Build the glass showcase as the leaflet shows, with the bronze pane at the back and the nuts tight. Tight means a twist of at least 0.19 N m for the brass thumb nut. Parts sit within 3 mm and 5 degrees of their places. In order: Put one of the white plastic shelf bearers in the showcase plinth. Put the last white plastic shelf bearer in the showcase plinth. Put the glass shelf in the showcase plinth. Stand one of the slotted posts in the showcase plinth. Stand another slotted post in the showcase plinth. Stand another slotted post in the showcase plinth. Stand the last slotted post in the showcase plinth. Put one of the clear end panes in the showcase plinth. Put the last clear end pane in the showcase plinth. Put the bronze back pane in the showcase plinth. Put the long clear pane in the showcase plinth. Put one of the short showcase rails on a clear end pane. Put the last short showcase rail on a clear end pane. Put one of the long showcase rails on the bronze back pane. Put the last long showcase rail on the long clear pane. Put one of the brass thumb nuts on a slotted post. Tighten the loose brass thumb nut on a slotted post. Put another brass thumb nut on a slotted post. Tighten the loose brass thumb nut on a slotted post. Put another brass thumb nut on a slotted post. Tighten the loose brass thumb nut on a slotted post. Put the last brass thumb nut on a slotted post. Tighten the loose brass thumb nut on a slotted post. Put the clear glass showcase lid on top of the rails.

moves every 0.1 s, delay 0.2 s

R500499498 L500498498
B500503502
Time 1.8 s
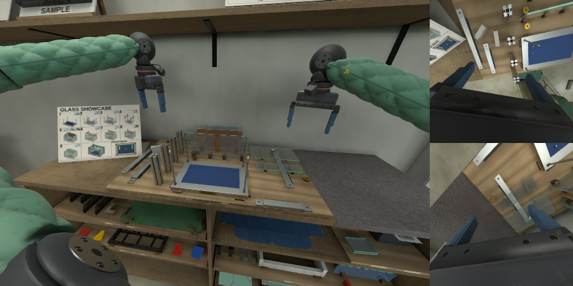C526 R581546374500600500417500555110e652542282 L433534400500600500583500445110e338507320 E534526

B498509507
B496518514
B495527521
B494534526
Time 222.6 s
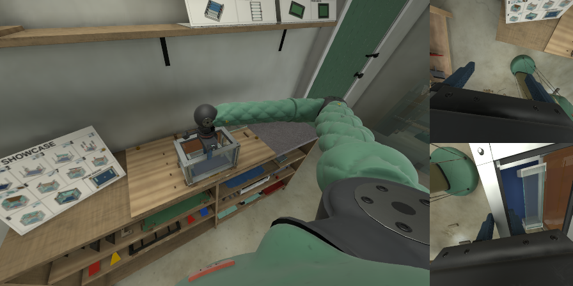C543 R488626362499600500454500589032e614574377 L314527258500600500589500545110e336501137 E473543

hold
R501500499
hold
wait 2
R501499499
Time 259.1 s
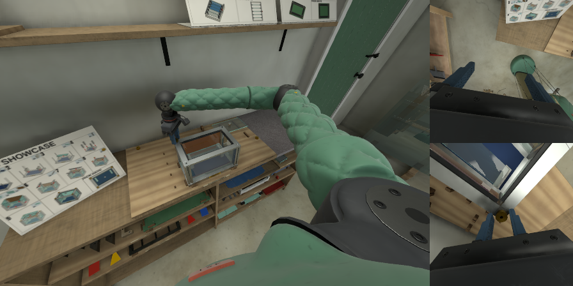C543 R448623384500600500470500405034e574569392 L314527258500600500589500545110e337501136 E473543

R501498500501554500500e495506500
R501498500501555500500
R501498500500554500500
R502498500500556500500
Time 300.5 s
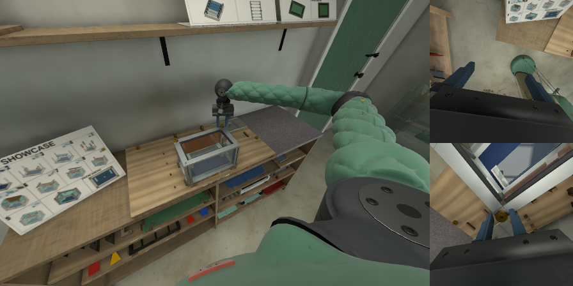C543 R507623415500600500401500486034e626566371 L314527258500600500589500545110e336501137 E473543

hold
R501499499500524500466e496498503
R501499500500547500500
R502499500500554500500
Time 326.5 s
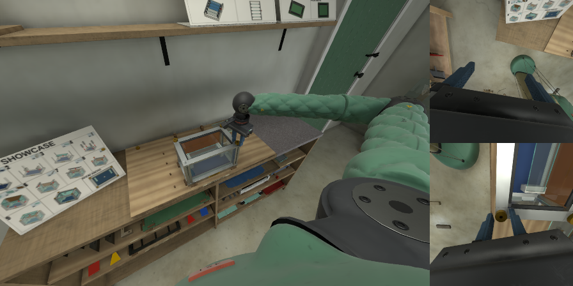C543 R525622380500600501424499565034e648563352 L313526259500600500589500545110e336501137 E473543

R501499499500447499500
R501499499500447499500e498498504
R501499500500448500500
R501499500500449500500
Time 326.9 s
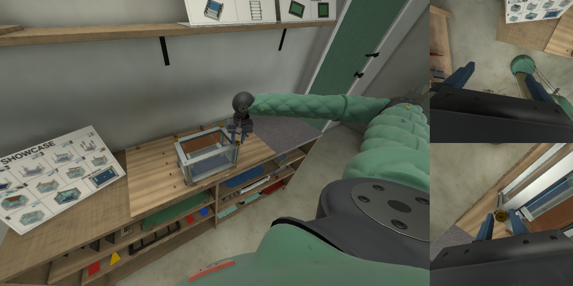C543 R525622380500600500401500489034e648563352 L313526259500600500589500545110e336501137 E473543

R501499499500448500500
R501499499500451500500
R502499499500471500500
R501499499500491500500
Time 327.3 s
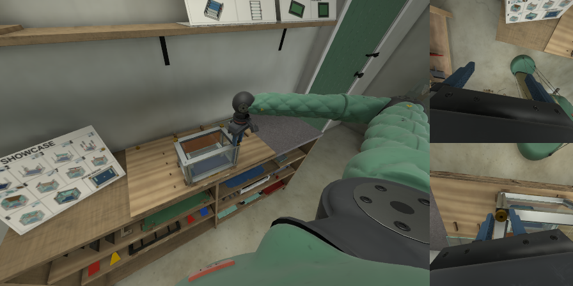C543 R525622380500600500438500422034e648562352 L313526259500600500589500545110e336501137 E473543

hold
R501499500
R501499500500504500466
R501499499500523500500
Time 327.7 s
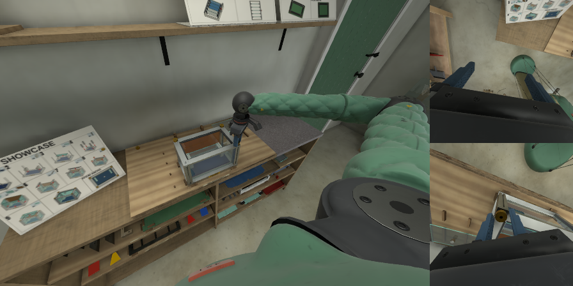C543 R525622380500600500451500413034e648562352 L313526259500600500589500545110e336501137 E473543

R501499499500543500500e498498503
R501499499500553501500
R501499499500556500500
R501499499500556500500
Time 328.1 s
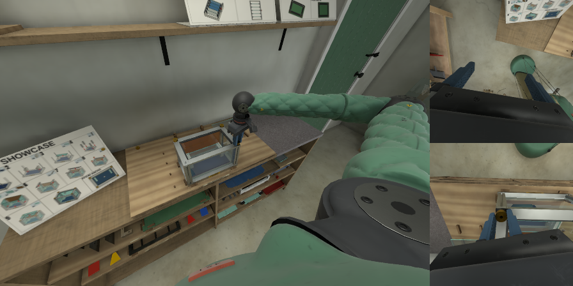C543 R525622380500600500419500441024e648562352 L313526259500600500589500545110e336501137 E473543

R501499499500556500500
R501499499500554500500
R501499499500554501500
R501499499500555501500e497500502
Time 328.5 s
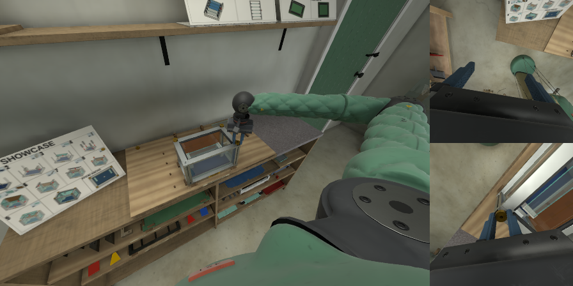C543 R525622380500600500402500521024e648563352 L313526259500600500589500545110e336501137 E473543

R501499499500554500500
R501499499500555500500
R501499499500555500500
R501499499500555500500e497500503
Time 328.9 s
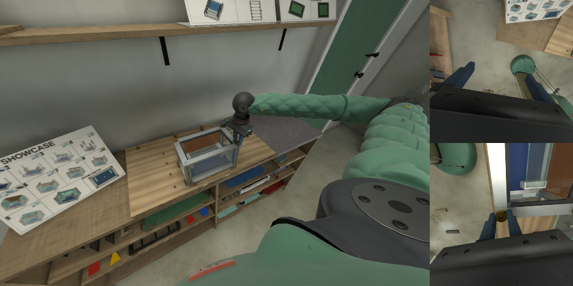C543 R525622380500600500450500587024e648563352 L313526259500600500589500545110e336501137 E473543

R501499500500556500500
R501499500500555500500
R501499500500555500500
R501499500500555500500
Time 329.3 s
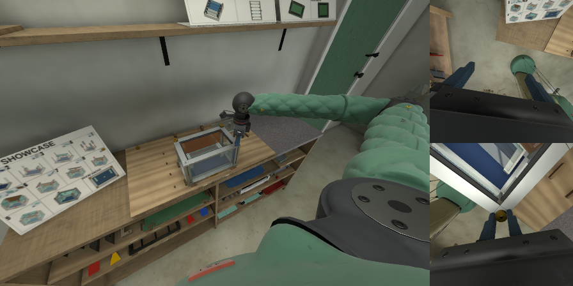C543 R525622380500600500531500595024e648563352 L313526259500600500589500545110e336501137 E473543

R501499500500555501500
R501499500500554501500e497500502
R501499500500554500500
R501499500500555500500
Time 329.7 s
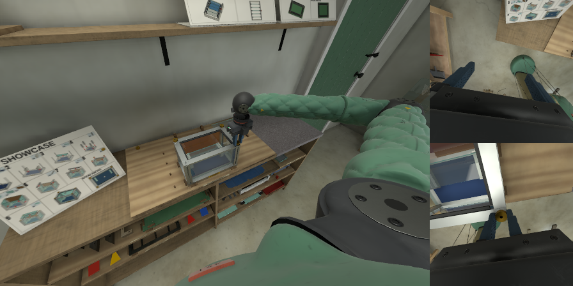C543 R525622380500600500591500541024e648564352 L313527259500600500589500545110e336501138 E473543

R501499500500555500500
R501499500500555500500e497501503
R501499500500554500500
R501499500500555500500
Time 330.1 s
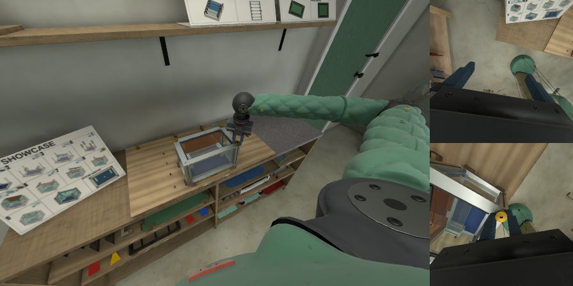C543 R525622380500600500592500460024e648565352 L313527259500600500589500545110e336501138 E473543

R501499500500552500500
R502499500500542500500
R502499500500524500514
R502499500500492500510e497498503
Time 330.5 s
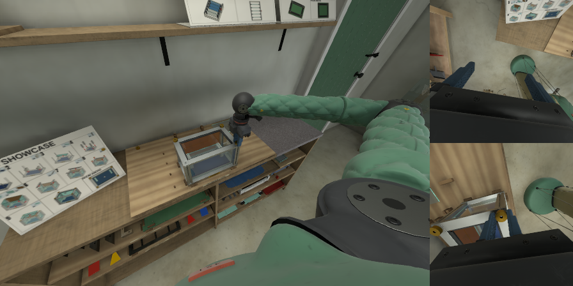C543 R525623380500600500536500407024e648565352 L313527259500600500589500545110e335501137 E473543

R502499500500463500500
R501499499500449500500
R501499499500448500500
R501499499500448500500
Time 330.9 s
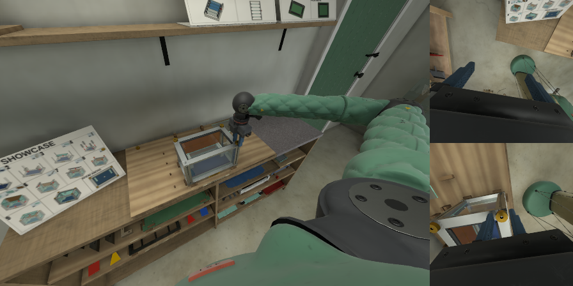C543 R525622380500600500557500418034e648564352 L313527259500600500589500545110e336501137 E473543

R501499499500447500500
R501499499500448500500e498498503
R501499499500449500500
R501498500501449500500
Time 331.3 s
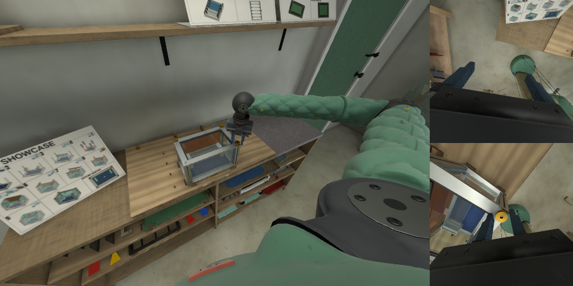C543 R525622380500600500599500484034e648565352 L313526259500600500589500545110e336501137 E473543

R501499499500448500500
R501499499500447500500
R501500499500446500500
R502499500500447500500e499497502
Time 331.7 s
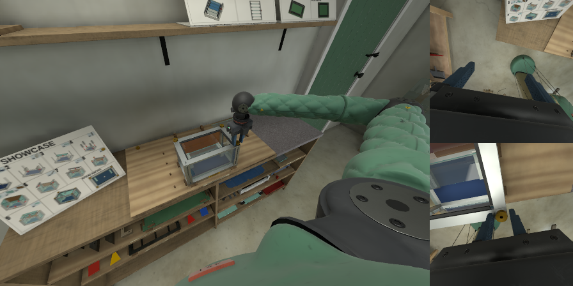C543 R525622380500600500581500559034e648564352 L313526259500600500589500545110e336501137 E473543

R501499500500448500500
R501499499500448500500
R501499499500447500500
R501498500500447500500
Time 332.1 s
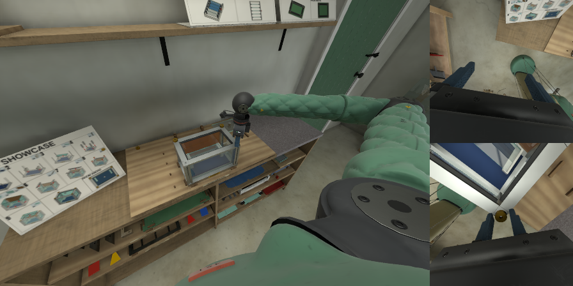C543 R525623380500600500514500599034e648563352 L313527259500600500589500545110e336501137 E473543

R501499500500448500500
R501499499500447500500e497498503
R501499499500448500500
R501499499500448500500
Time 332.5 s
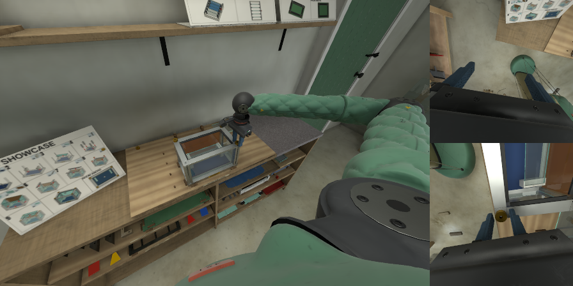C543 R525622380500600500438500578034e648564352 L313527259500600500589500545110e336501137 E473543

R501500499500448500500
R501499500500449500500
R501499500500448500500
R501499499500448500500e498497503
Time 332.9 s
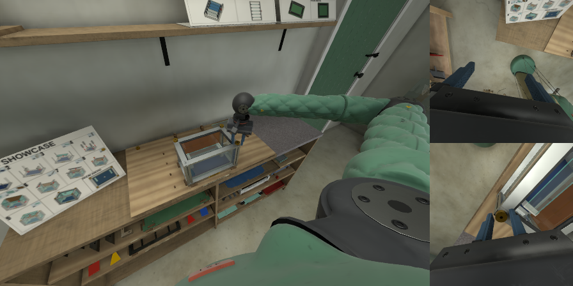C543 R525623380500600501401500510034e648563352 L313527259500600500589500545110e336501137 E473543

R501499499500447500500
R501498499500448500500
R501499499500451500500
R502499499500470500500
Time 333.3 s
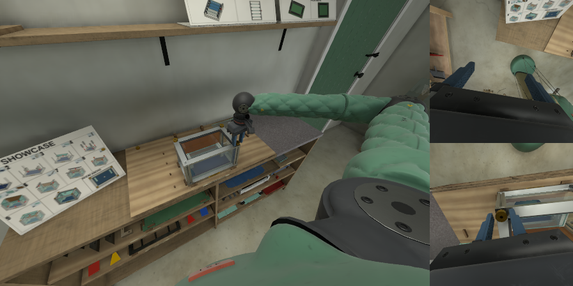C543 R525622380500600500423500436034e648562352 L313527259500600500589500545110e336501137 E473543

hold
hold
hold
R500499500500523500466
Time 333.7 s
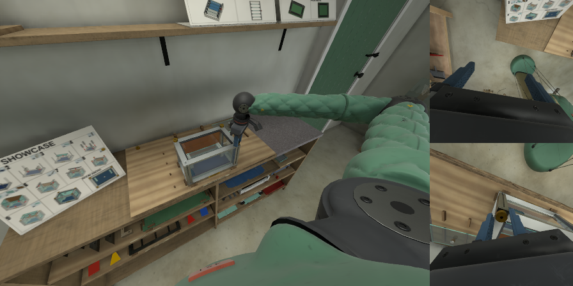C543 R525622380500600500451500413034e648562352 L313527259500600500589500545110e336501137 E473543

R500499500500546500500
R501499499500554500500
R502499499500554500500e498501502
R501499499500554500500
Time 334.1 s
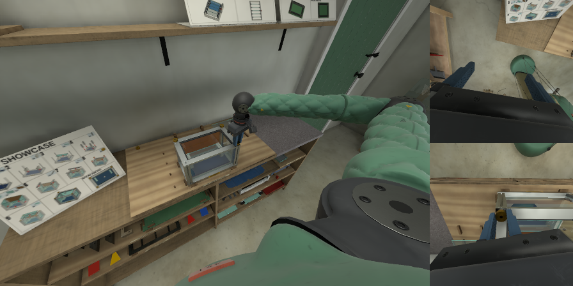C543 R525622380500600500418500443023e648563352 L313527259500600500589500545110e336501137 E473543

R501499499500554500500
R501499499500556500500
R501499499500556500500e498500503
R501499499500555500500
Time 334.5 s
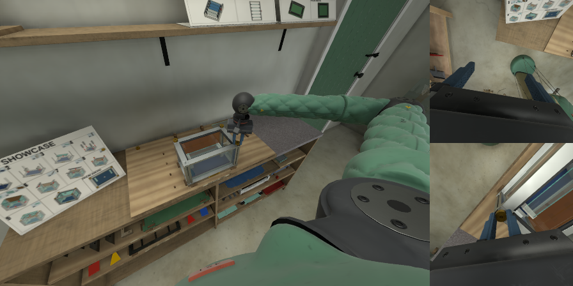C543 R525623380500600500402500521022e648563352 L313527259500600500589500545110e335501137 E473543

R501499499500555500500
R501499499500556501500
R501499499500554501500
R500499499500555500500e496500504
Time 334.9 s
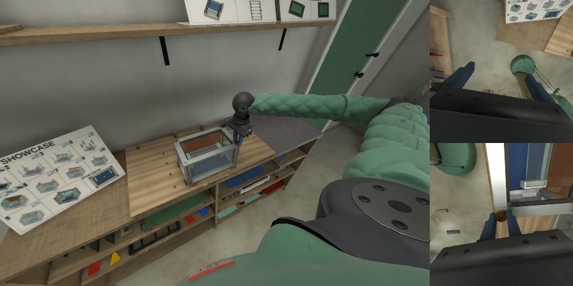C543 R525622380500600500450500587022e648563352 L313526259500600500589500545110e336501137 E473543

R500499499500555500500
R500499500500555500500
R500499500500554500500
R501499500500555501500
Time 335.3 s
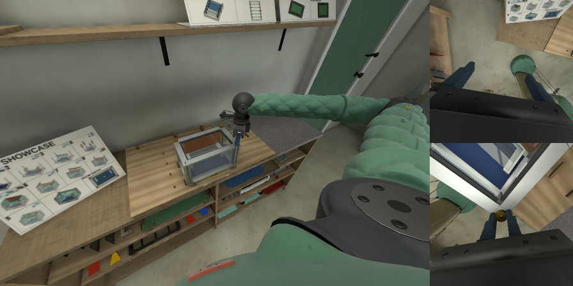C543 R525622380500600500531500595022e648563352 L313526259500600500589500545110e335501137 E473543

R501499500501554501500
R501499500500555500500e497500503
R501499500500555500500
R501499500500556500500
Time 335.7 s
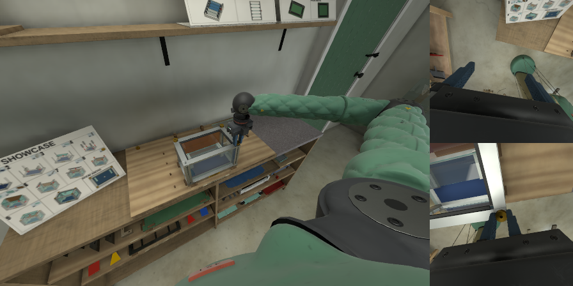C543 R525622380500600500591500542022e648564352 L313527259500600500589500545110e336501138 E473543

R501499500500555500500
R501499500500555500500
R501499500500555500500e497501503
R501499500500554500500
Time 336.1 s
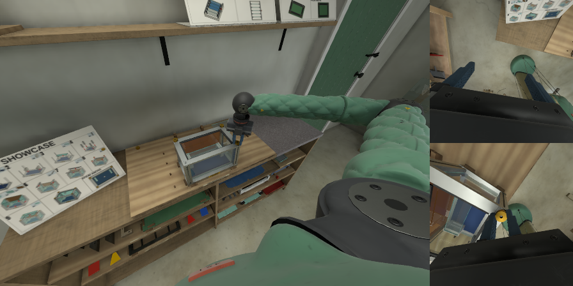C543 R525622380500600500592500460022e648564352 L313526259500600500589500545110e336501138 E473543

R502499500500553500500
R502499500500542500500
R502499500500524500515
R502499500500492500512
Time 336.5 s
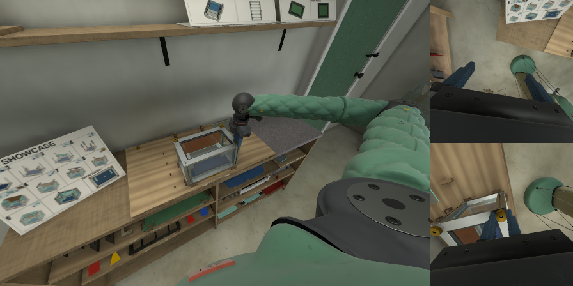C543 R525623380500600500535500406022e648565352 L313527259500600500589500545110e336501137 E473543

R502499500500463500500e498498503
R502499500500449500500
R501499499500447500500
R501499499500446500500
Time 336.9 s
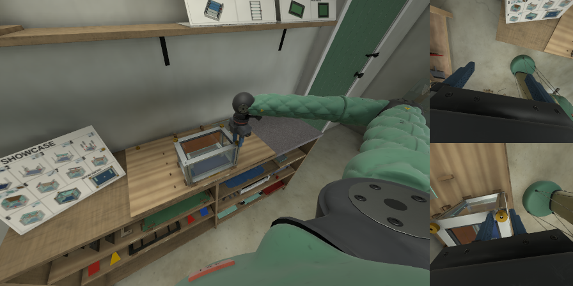C543 R525622380500600500556500417034e648564352 L313526259500600500589500545110e336501137 E473543

R501499499501447500500
R501499499501447500500e497497503
R501499499500447500500
R501499500500446500500
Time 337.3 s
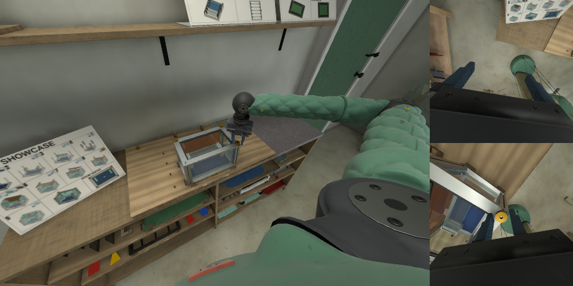C543 R525622380500600500599500483034e648564352 L313526259500600500589500545110e336501137 E473543

R501499499500448500500
R501499499500447500500
R501499500500446500500
R501499500500447500500
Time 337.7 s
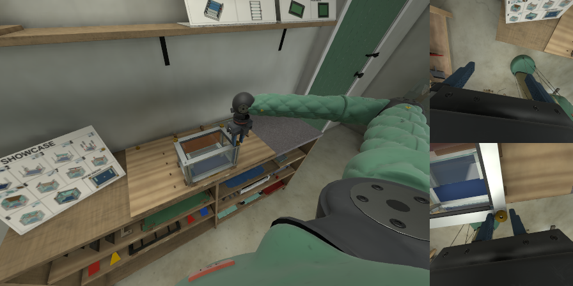C543 R525622380500600500580500561034e648564352 L313527259500600500589500545110e336501137 E473543

R501499499500447500500e498497503
R501499499500448500500
R501498499500447500500
R501499499500447500500
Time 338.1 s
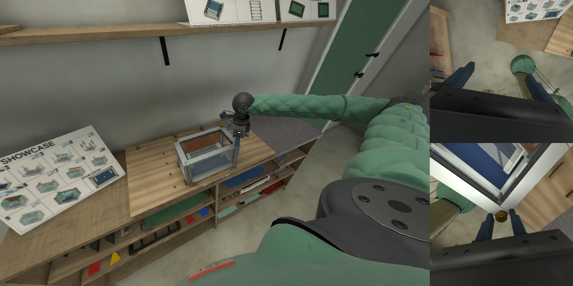C543 R525622380500600500512500599034e648563352 L313526259500600500589500545110e336501137 E473543

R501499499500447500500
R501499500500446500500
R501499500500447500500
R501499499500447500500e497498503
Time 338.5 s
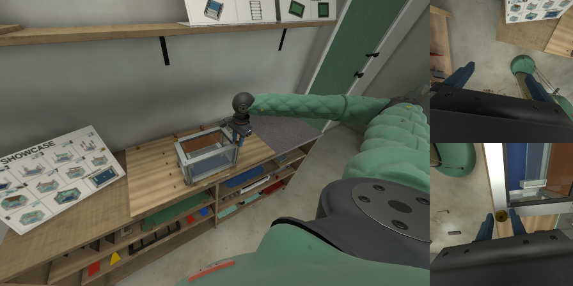C543 R525622380500600500436500577034e648563352 L313526259500600500589500545110e336501137 E473543

R501499499500447500500
R501499499500448500500
R501500499500447500500
R501499500500448500500
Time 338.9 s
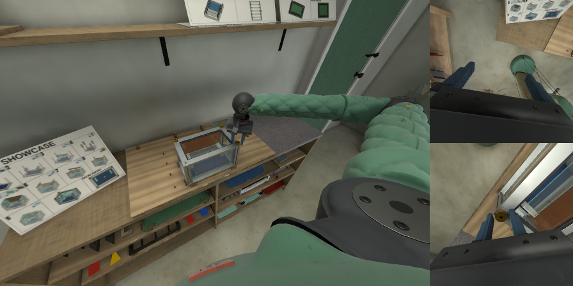C543 R525623380500600500400500506034e648563352 L313527259500600500589500545110e336501137 E473543

R502499500500447500500
R502499499500447500500e497497503
R501499499500450500500
R501498499501469500500
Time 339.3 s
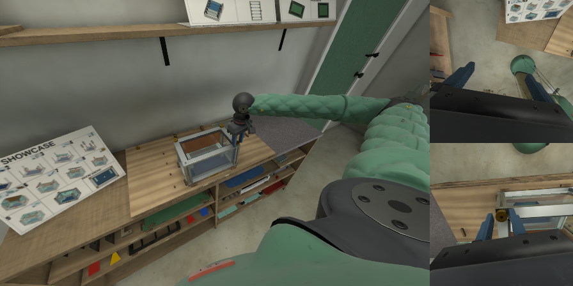C543 R525623380500600500426500433034e648563352 L313527259500600500589500545110e336501137 E473543

R501499499
R501499499500499500500
hold
R501499500500504500466
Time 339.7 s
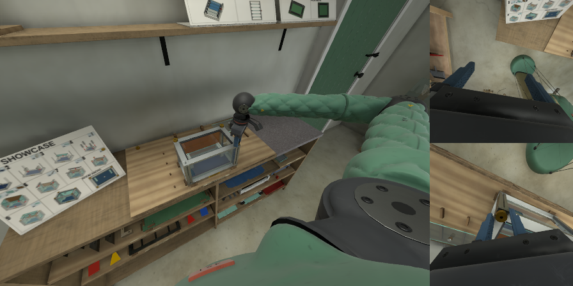C543 R525622380500600501456500410034e648562352 L313527259500600500589500545110e336501137 E473543

R501499500500523500500
R501499499500544500500
R501499499500554500500
R501499499500555500500
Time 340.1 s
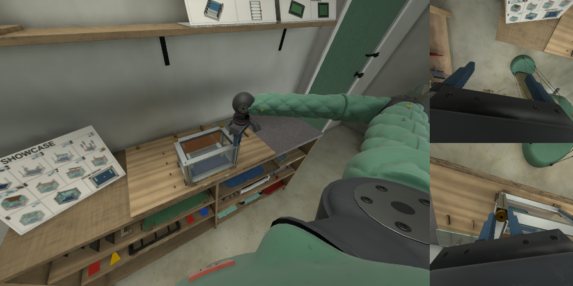C543 R525622380500600500436500423024e648562352 L313527259500600500589500545110e336501137 E473543

R501499499500555501500
R501499499500555501500e498499502
R501499499500554500500
R501499499500555500500
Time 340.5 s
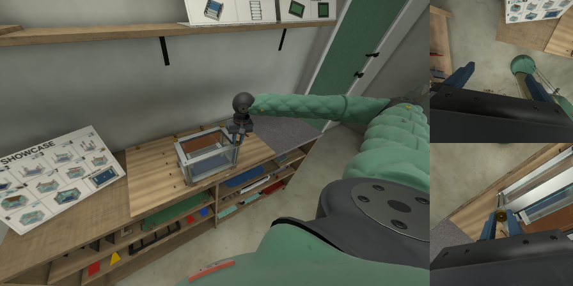C543 R525623380500600500400500496023e648563352 L313526259500600500589500545110e336501137 E473543

R501499499500555500500
R501499499500555501500
R501499499500555501500
R501499499500554500500e498500503
